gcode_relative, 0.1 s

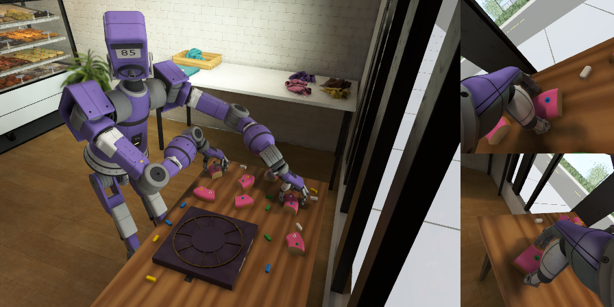R 265 249 34, -1 0 -100, 60 80 0, 68, tips 15 5 124, 24 88 125, 6 88 125, -10 40 66. L 653 276 35, 0 0 -100, -85 -53 0, 68, tips 15 -5 124, 24 -88 125, 6 -88 125, -10 -40 66. Base. Camera 1050 -700 855, -51 69 -51, 79 61 3

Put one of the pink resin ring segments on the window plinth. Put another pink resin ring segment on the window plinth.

T1 G91 G1 X0.8 Y0.1 Z-2.7 A0.0 B0.0 C0.0 S60.8
T1 M100 (thumb) -0.2 4.7 0.1
T1 M100 (index) 0.0 -4.4 0.0
T1 M100 (middle) 0.0 -5.2 0.0
T2 G91 G1 X-0.6 Y0.0 Z-2.7 A0.0 B0.0 C0.0 S60.7
T2 M100 (thumb) -0.1 -5.3 0.0
T2 M100 (index) 0.1 4.4 0.0
T2 M100 (middle) 0.0 5.2 0.0
